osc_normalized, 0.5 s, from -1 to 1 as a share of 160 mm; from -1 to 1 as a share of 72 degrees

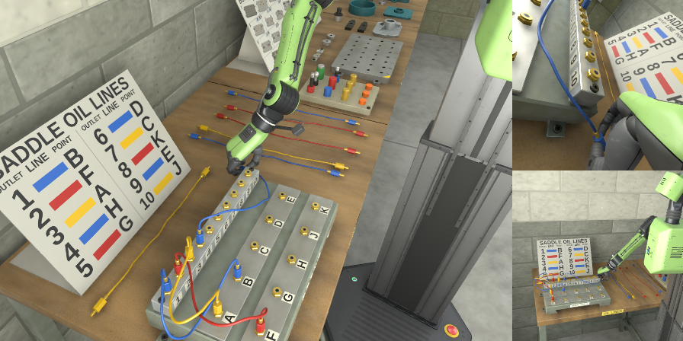R 250 -483 26, -10 -12 -99, 92 -39 -5, 2, tips 18 33 106, 18 58 108, 7 43 71, -10 40 62. Base. Camera 889 -33 706, -64 -41 -65, -56 83 3

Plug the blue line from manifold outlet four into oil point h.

[-0.217, 0.201, 0.305, -0.120, 0.083, -0.192, 1.00, 0.000, 0.000, 0.000, 0.000, 0.000, 0.000, 0.001, 0.001, -0.028, 0.000, 0.008, -0.026, 0.000, 0.000, 0.000]
